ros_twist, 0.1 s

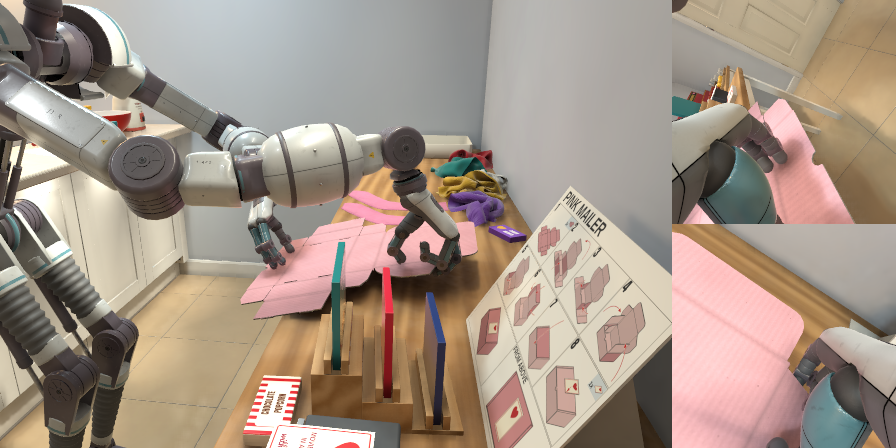R 946 -128 63, -29 2 -96, 95 -5 -29, 35, tips 23 20 140, 23 96 141, 8 54 92. L 612 46 7, 49 -8 -87, 8 100 -4, 83, tips 21 -6 153, 30 -109 155, 6 -109 155. Base. Camera 935 -1097 476, -15 94 -32, 99 16 -1

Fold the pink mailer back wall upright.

right_twist: {linear: {x: -0.059, y: 0.000, z: 0.010}, angular: {x: -0.01, y: -0.01, z: 0.04}}
right_gripper: {position: 0.035}
right_thumb: {thumb_x: 0.000, thumb_y: 0.000, thumb_z: 0.000}
right_index: {index_x: 0.000, index_y: 0.000, index_z: 0.000}
right_middle: {middle_x: 0.000, middle_y: 0.000, middle_z: 0.000}
left_twist: {linear: {x: 0.000, y: 0.000, z: 0.000}, angular: {x: 0.00, y: 0.00, z: 0.00}}
left_gripper: {position: 0.082}
left_thumb: {thumb_x: 0.000, thumb_y: 0.000, thumb_z: 0.000}
left_index: {index_x: 0.000, index_y: 0.000, index_z: 0.000}
left_middle: {middle_x: 0.000, middle_y: 0.000, middle_z: 0.000}
cmd_vel: {linear: {x: 0.000, y: 0.000}, angular: {z: 0.00}}
